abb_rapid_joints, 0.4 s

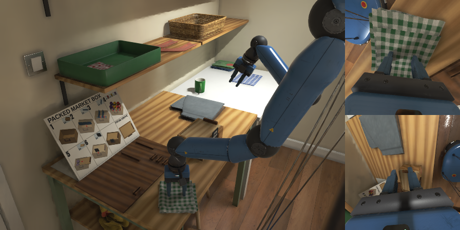R joints 27 1 122 11 -101 -113, 462 -363 296, 40 1 -91, -91 0 -40, 30. L joints -2 10 62 0 -72 -56, 471 204 15, 0 0 -100, 85 53 0, 50. Torso joints 836. Base. Camera 72 910 815, 45 -75 -48, -86 -51 0
T_ROB_R: MoveAbsJ [26.9,0.7,122.3,11.0,-101.4,-113.0], vmax, fine, tool0;
T_ROB_R: g_MoveTo 29.8;
T_ROB_L: MoveAbsJ [-1.6,10.1,62.2,0.1,-72.1,-56.2], vmax, fine, tool0;
T_ROB_L: g_MoveTo 49.8;
Set_torso [836.4];
Set_base [0.0,0.0,0.0];

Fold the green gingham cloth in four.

T_ROB_L: MoveAbsJ [-1.2,9.0,63.5,0.1,-72.2,-68.6], vmax, fine, tool0;
Set_base [0.2,0.1,0.0];
